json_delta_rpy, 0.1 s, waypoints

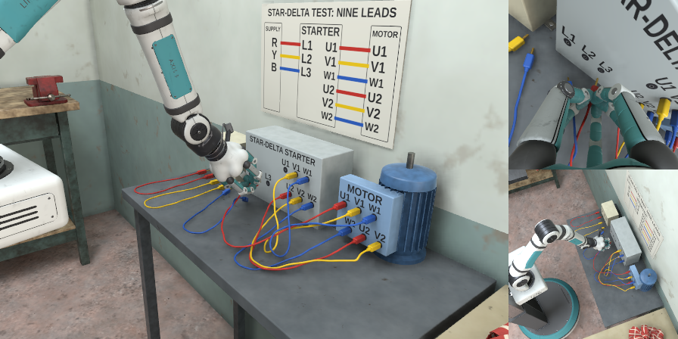R 681 15 80, 69 -7 -72, -32 -92 -21, 6, tips 0 -11 142, 5 -3 138, 6 7 140, -3 13 142, -11 -8 142. Base. Camera -56 -674 493, 69 63 -35, 68 -74 0

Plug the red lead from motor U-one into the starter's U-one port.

{"arm": {"position": {"x": -15.0, "y": -37.1, "z": 48.9}, "rotation": {"roll": 0.0, "pitch": 0.0, "yaw": -4.8}, "thumb": {"thumb_x": 0.0, "thumb_y": 15.6, "thumb_z": -10.6}, "index": {"index_x": -17.4, "index_y": 6.6, "index_z": -14.6}, "middle": {"middle_x": -15.1, "middle_y": -19.0, "middle_z": -18.3}, "ring": {"ring_x": 11.8, "ring_y": -25.1, "ring_z": -21.2}, "little": {"little_x": 23.8, "little_y": 14.5, "little_z": -20.8}}, "base": {"forward": -0.3, "left": 0.0, "turn_left": 0.0}}
